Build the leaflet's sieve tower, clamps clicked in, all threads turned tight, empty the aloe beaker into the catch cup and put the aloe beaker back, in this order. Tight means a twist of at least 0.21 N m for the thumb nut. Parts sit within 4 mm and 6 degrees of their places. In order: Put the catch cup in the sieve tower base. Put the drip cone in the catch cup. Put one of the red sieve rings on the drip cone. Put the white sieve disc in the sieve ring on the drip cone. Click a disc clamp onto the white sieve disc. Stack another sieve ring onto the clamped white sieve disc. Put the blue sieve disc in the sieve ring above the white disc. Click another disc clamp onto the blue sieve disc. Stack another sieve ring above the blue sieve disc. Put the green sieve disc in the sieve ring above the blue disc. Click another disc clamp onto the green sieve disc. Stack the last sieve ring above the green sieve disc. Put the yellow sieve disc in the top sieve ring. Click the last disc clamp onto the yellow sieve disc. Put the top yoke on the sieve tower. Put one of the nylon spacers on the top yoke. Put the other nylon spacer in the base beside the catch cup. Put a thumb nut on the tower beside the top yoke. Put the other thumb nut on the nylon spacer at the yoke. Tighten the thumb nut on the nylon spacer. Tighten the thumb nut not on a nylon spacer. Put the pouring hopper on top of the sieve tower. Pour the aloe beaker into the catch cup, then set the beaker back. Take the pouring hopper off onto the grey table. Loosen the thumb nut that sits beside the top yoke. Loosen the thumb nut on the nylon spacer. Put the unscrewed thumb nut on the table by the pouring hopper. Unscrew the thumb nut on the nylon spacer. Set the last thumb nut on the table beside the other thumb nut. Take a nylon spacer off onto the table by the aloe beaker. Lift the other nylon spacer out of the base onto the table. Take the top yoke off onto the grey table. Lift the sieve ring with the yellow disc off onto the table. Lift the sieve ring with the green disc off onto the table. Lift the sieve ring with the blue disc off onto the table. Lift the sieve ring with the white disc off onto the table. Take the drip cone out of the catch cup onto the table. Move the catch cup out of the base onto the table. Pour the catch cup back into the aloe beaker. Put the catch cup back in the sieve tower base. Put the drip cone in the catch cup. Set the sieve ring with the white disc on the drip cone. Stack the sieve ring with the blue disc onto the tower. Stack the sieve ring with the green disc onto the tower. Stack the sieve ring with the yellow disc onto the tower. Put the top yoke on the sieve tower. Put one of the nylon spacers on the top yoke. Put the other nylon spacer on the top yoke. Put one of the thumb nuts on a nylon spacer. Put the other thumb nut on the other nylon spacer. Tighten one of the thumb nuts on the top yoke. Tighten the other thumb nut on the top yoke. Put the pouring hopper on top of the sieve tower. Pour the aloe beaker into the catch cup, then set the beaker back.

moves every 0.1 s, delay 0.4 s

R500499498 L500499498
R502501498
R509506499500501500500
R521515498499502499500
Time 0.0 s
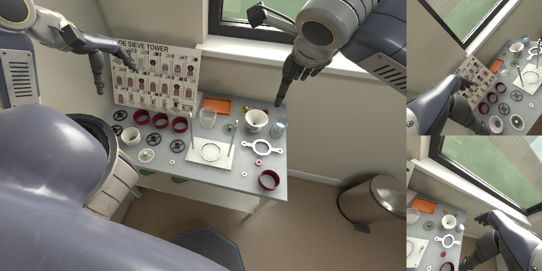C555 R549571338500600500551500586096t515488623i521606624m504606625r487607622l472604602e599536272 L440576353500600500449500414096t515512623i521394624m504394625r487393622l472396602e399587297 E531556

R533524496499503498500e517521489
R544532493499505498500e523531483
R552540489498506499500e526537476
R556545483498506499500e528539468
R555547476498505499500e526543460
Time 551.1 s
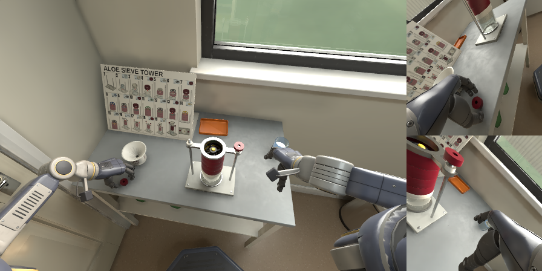C551 R558634322500600500491500600096t515488623i524605624m507606625r490540566l478539560e625558256 L420663326500600500424500435044t515482624i523424625m506423625r490459566l479461560e384597237 E495552

hold
hold
hold
hold
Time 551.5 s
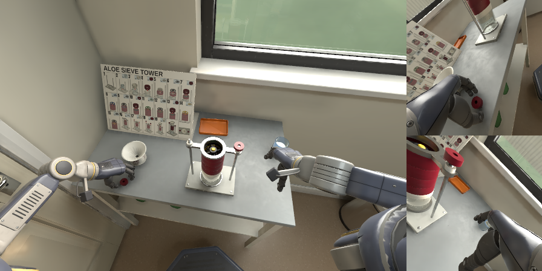C551 R558634322500600500491500600096t515488623i524605624m507606625r490540566l478539560e625558256 L420662326500600500424500435044t515482624i523424625m506423625r490459566l479461560e384597237 E495552

hold
hold
hold
hold
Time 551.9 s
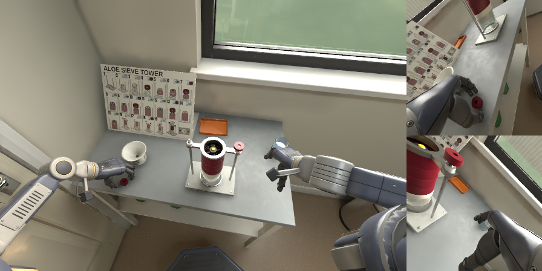C551 R558634322500600500491500600096t515488623i524605624m507606625r490540566l478539560e625558256 L420662326500600500424500435044t515482624i523424625m506423625r490459566l479461560e384597237 E495552

hold
hold
hold
hold
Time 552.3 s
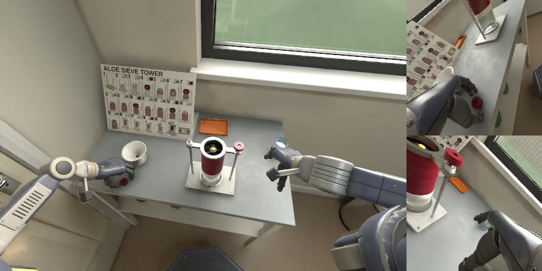C551 R558634322500600500491500600096t515488623i524605624m507606625r490540566l478539560e625558256 L420662326500600500424500435044t515482624i523424625m506423625r490459566l479461560e384597237 E495552

hold
hold
hold
hold
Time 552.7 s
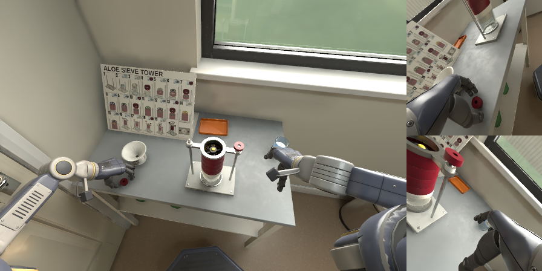C551 R558634322500600500491500600096t515488623i524605624m507606625r490540566l478539560e625558256 L420662326500600500424500435044t515482624i523424625m506423625r490459566l479461560e384597237 E495552

hold
hold
L500500499t500496500i500504500m500504500
L500501499t500488500i500512500m500512500
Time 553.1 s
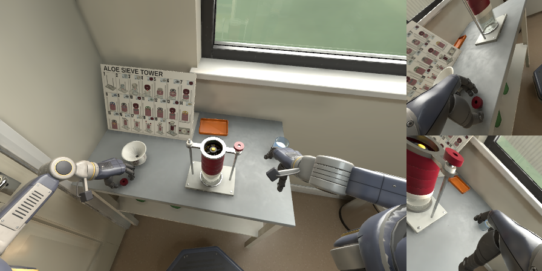C551 R558634322500600500491500600096t515488623i524605624m507606625r490540566l478539560e625558256 L420662326500600500424500435044t515482624i523424625m506423625r490459566l479461560e384597237 E495552

Lm500512500
Lt500496500i500504500m500504500
Lt501497499i500501499m500501499r500500499l500500499
Lt501492498i500502499m500503498r500500497l501500497
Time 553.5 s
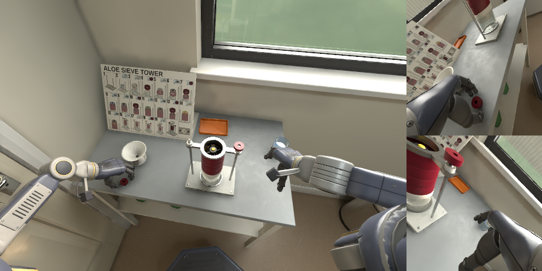C551 R558634322500600500491500600096t515488623i524605624m507606625r490540566l478539560e625558256 L420663326500600500424500435040t515481624i523426625m506425625r490459566l479461560e384597237 E495552

Lt501490498i500505499m500505498
Lt501491498r500500497
L500497499t501491498i499506499m500506499r500500497l501499497
L501494499500499500500t501490498
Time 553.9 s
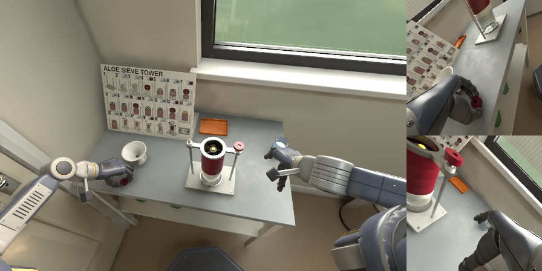C551 R558634322500600500491500600096t515488623i524605624m507606625r490540566l478539560e625558256 L420663326500600500424500435026t515474624i524433625m506433625r490459566l478461559e384597237 E495552

L504483500500498500500r500500497
L510471500500497500500r500500497l500500498
L518464500500495500500
L525461501500494500500m500505498r500499497l500500498
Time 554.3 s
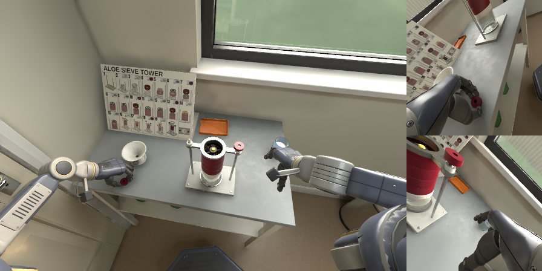C551 R558634322500600500491500600096t515488623i524605624m507606625r490540566l478539560e625558256 L420662326500600500424500435023t515472624i524434625m506434625r490459562l479460556e384597237 E495552

L530462501500494500500e492487511
L531464501500494500500e493487515
L531465501500494500500r499499498l500499499
L531465501500494500500
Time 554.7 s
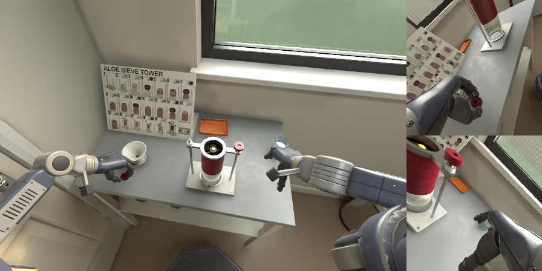C551 R558634322500600500491500600096t515488623i524605624m507606625r490540566l478539560e625558256 L426650326500600500428500431023t515472624i524434625m506434625r490459559l479460553e381594237 E495552

L532465502500494499500
L533465502500494499500
L533464502500493500500
L535463503500493500500e505482545
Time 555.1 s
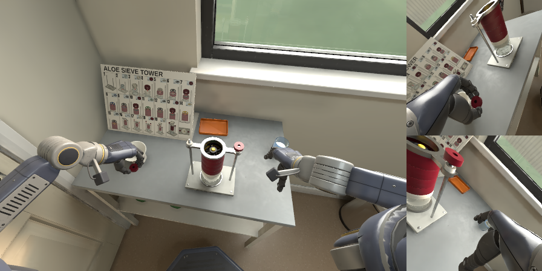C551 R558634322500600500491500600096t515488623i524605624m507606625r490540566l478539560e625558256 L439634327500600500434500425023t515472624i524434625m506434625r490458557l479460552e379589243 E495552

L537462503500493500500
L538462504500493499500
L540464505500493499500
L542468506500493500500e529474555
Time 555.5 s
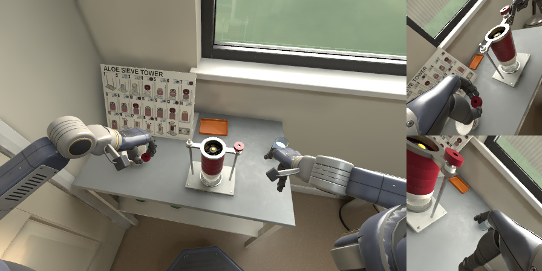C551 R558634322500600500491500600096t515488623i524605624m507606625r490540566l478539560e625558256 L453618328500600500442500419023t515472624i524434625m506434625r490458556l478459551e379585257 E495552

L543479506500493500500e532477549
L541490506500494500500e533484540
L532498505500495500500
L521501503
